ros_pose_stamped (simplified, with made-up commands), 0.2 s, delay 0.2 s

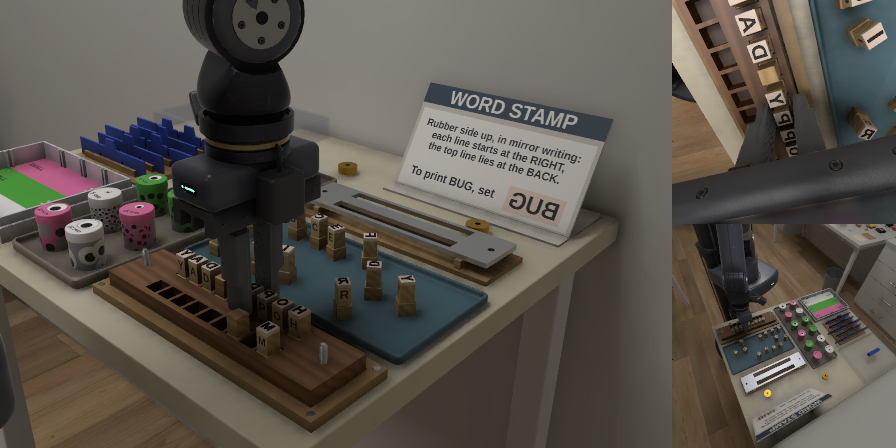R 292 -226 40, 0 0 -100, 92 -39 0, 19. Base. Camera -165 -457 333, 86 30 -41, 34 -94 1
pose: {position: {x: 0.2918, y: -0.2255, z: 0.0397}, orientation: {x: -0.833, y: -0.554, z: 0.000, w: 0.003}}
gripper: {position: 0.0192}
base: {forward: 0.0000, left: 0.0000, turn_left: 0.000}

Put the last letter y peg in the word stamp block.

pose: {position: {x: 0.2926, y: -0.2267, z: 0.0642}, orientation: {x: -0.835, y: -0.550, z: 0.000, w: 0.003}}
base: {forward: -0.0001, left: -0.0001, turn_left: 0.000}
